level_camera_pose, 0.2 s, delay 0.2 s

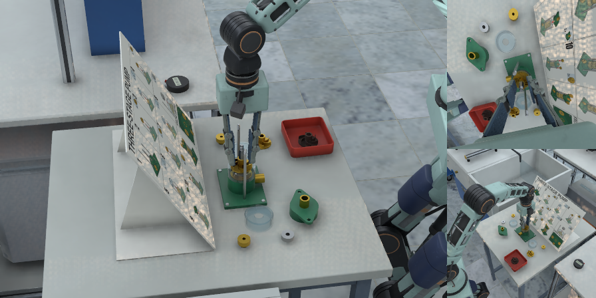R 33 963 1202, 0 100 0, -99 0 -15, 29. Base. Camera 1059, 0 62 78, 100 0 0
R508741551500600500401500485029 B500500500

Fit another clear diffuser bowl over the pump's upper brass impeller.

R508735557500600500401500485042
